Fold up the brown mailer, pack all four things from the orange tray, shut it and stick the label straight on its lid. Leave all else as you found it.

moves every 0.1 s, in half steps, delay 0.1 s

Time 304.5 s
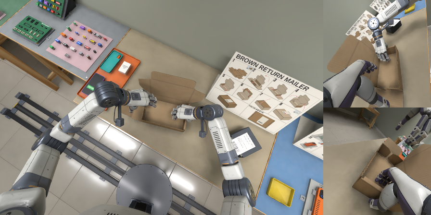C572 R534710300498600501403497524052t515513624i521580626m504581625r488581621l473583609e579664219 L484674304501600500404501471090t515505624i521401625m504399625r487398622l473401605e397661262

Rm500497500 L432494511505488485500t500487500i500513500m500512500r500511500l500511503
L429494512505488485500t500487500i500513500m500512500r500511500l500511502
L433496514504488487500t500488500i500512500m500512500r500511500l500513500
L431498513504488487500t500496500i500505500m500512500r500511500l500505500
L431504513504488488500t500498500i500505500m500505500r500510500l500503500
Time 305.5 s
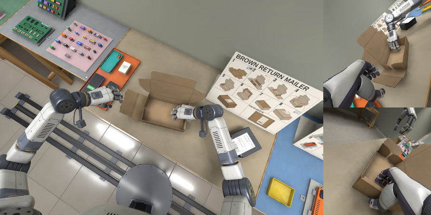C572 R534710300498600501403497524052t515513624i521580625m504581625r488581621l473583609e579664219 L449677311520597511413523456039t515480624i521427625m504425625r487425622l473423609e368656238

Rt500503501 L446540515502498496500i500498500
L450538515502498496500
Ri500504500 L469524509
hold
Rt501503499 L501502503
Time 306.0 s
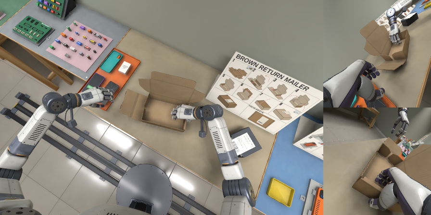C572 R534710300498600501403498524053t515513625i521581625m504581625r488581621l473583609e579664219 L438685314523596513415526455038t515480624i521426625m504426625r487426622l473423609e363655231

L503502504
L503510504
Ri499501501 L508538502497500501500
Ri499500501 L512566499496500503500
Rt500504500 L513580500497500505500
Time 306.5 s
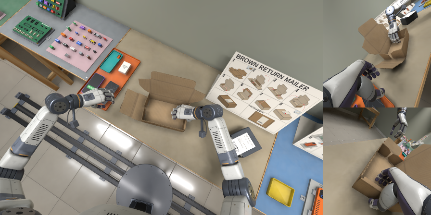C572 R534710300498600502403498524053t515513624i521582626m504580625r488581621l473583609e579664219 L439690313522597512415525454039t515480624i521426625m504426625r487426622l473423609e364656230

L516574499
Ri500499500 L529536496501500498500
L537498494503500495500
Rm501497500 L539470493504500491500
Ri500499499 L539460493505500489500
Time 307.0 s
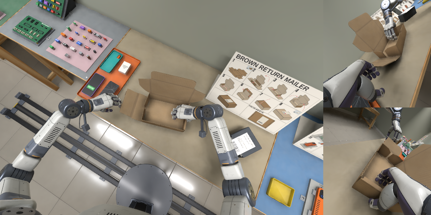C572 R534710300498600501403497524053t515513625i521582626m504580626r488581621l473583609e579664219 L445699312523597512415526455039t515480624i521426625m504426625r487426622l473423609e369662229

L540458491506500487500
Rt500504499i499498499 L542464492506502487500
Ri499498500 L546476496504514487500e522516509
Ri500498500 L553486502505526485500
Ri500498501m500497501 L554496504506532483500
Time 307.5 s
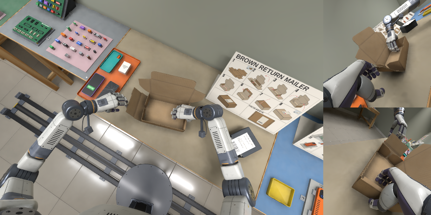C572 R534710300498600502403498524053t515513624i521581625m504580625r488581621l473583609e579664219 L457690310535592515416538462038t515480624i521426625m504426625r487426622l473423609e372664229

L554500504505534485500
Ri500497501 L554502504504534487500i501499501
Rt500505500 L559504502502536487500
Ri500497500m499497500 L563508504501536489500
L564514505500536496500i500499500
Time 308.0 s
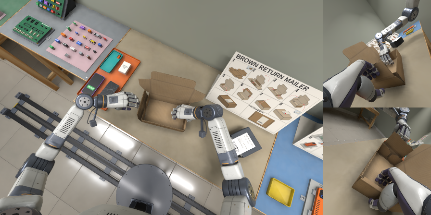C572 R534710300498600501403497524053t515513624i521581626m504580625r488581621l473583609e579664219 L472689310550586505414551491039t515480624i521426626m504426625r487426622l473423609e383668239

L558522504500536504500
L552528503501534512500
Rt500505500 L546534502502530519500i500497500
Ri501497500m500498501 L538534501505526527500i500495500
Rt500506500m500499501 L524528501506516532500
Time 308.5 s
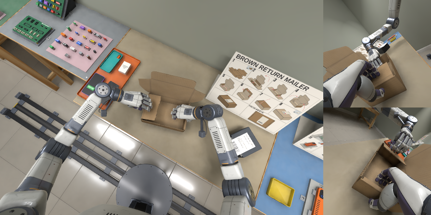C572 R534710300498600501403497524053t515513624i520581625m504580625r488581621l473583609e579664219 L485695309543590491412544518038t515480624i521427625m504427625r487426622l473423609e398668254

L515520501508508538500i500499500m500499501
Ri501496500 L509516500508506538500i500501500m500499501
L510518498510506538500m500499501
L510526498509506536500
L507526499509506531500
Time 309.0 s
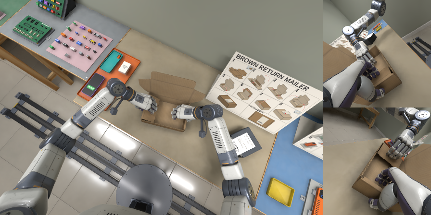C572 R534710300498600501403498525052t515513624i521581625m504580625r488581621l473583609e579664219 L488700309512599497405512528040t515480625i521425625m504425625r487426622l473423609e403663263

L504518502506504519500
L501508503
Ri500496500 Li500501500
Rm499499501
L499506502t500495500i500499500r500506500l500504500
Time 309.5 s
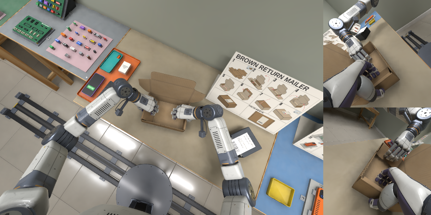C572 R534710300498600501403498525052t515513624i521581625m504580625r488581621l473583609e579664219 L488702308500600501405500531040t515480625i521426625m504425626r487426622l473423609e406661266

Ri500495500 L496512503497504501500
L495518502499506502500t499500500m500501499r500504500l500505500
L496522503500506500500t500494499i500505500m500504499r500502499
Ri501495500m500500501 L494522504t500494498
L493518505t500494499l500501500
